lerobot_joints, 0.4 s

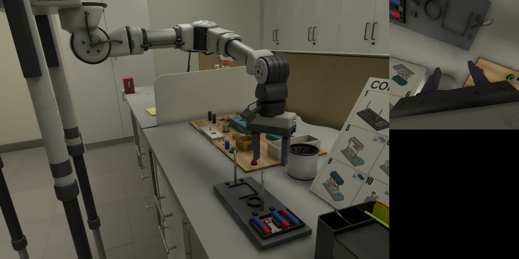R joints -7 92 104 98 91 76 56, 633 -340 74, 0 -1 -100, -54 84 -1, 64. Torso joints 651. Base. Camera 263 -887 382, 28 90 -32, 94 -32 -7
{"j1.pos": -7.3, "j2.pos": 91.5, "j3.pos": 103.6, "j4.pos": 98.2, "j5.pos": 90.7, "j6.pos": 76.0, "j7.pos": 56.1, "grip.pos": 58, "t1.pos": 650.7, "forward.pos": 0.0, "left.pos": 0.0, "turn_left.pos": 0.0}

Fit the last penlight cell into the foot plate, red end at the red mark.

{"j1.pos": -23.3, "j2.pos": 93.5, "j3.pos": 105.1, "j4.pos": 104.9, "j5.pos": 91.0, "j6.pos": 74.6, "j7.pos": 42.9, "grip.pos": 58, "t1.pos": 650.7, "forward.pos": -0.1, "left.pos": 0.1, "turn_left.pos": 0.0}
